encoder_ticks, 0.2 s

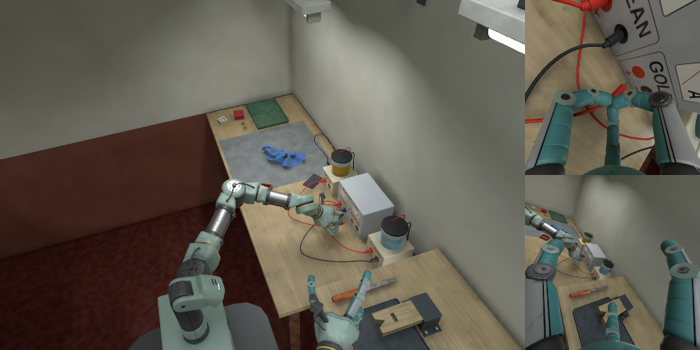R joints 89 42 -23 135 -126 88 -70, 394 -86 485, 61 79 -7, 79 -61 -1, 142, tips 0 -82 147, 71 41 147, -71 41 147. L joints 97 62 -109 90 -125 51 26, 646 427 47, 63 0 -78, 78 0 63, 1, tips 0 7 130, 9 -4 133, -8 -3 133. Torso joints 253. Base. Camera 129 -494 1285, 17 73 -67, 95 -29 -8
3065,2528,1792,3590,612,3044,1256,142,0,-82,147,71,41,147,-71,41,147,3153,2749,808,3070,630,2634,2346,1,0,7,130,9,-4,133,-8,-3,133,253,0,0,2048

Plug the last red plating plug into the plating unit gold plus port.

3064,2528,1791,3589,612,3044,1256,142,0,-82,147,71,41,147,-71,41,147,3140,2746,816,3065,615,2611,2369,0,0,4,129,0,0,126,2,1,125,253,0,0,2048
